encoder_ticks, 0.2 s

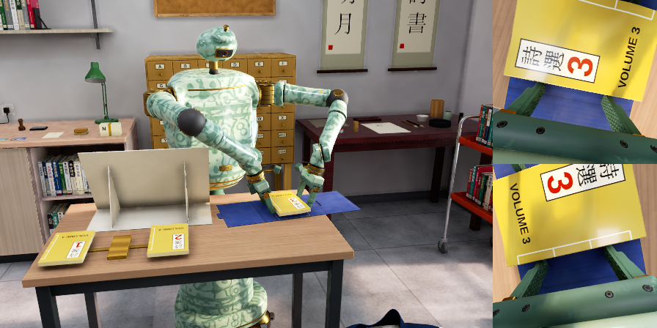R joints 95 1 -127 101 -125 43 26, 356 80 21, 6 33 -94, 98 -22 -1, 91. L joints 95 54 -126 108 -97 50 -70, 390 226 20, -8 -33 -94, -98 22 1, 91. Torso joints 351. Base. Camera 1656 -698 672, -84 45 -30, 47 88 -1
3134,2055,608,3203,631,2539,2339,91,3125,2657,614,3275,946,2614,1249,91,351,0,0,2048

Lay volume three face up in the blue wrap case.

3138,2057,607,3209,635,2546,2340,91,3123,2666,618,3270,962,2616,1225,91,351,0,0,2048
